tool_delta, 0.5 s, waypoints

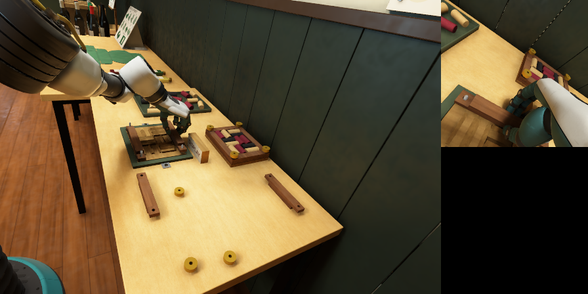R -93 389 682, 0 100 8, 90 -3 42, 18, tips 15 28 124, 24 60 125, 7 61 125, -10 43 56, -22 41 51. Base. Camera 430, 8 53 84, 99 -15 0

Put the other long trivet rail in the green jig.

R500500509500500500502t500498500i500502500m500502500r500500500l500500500 B500500500
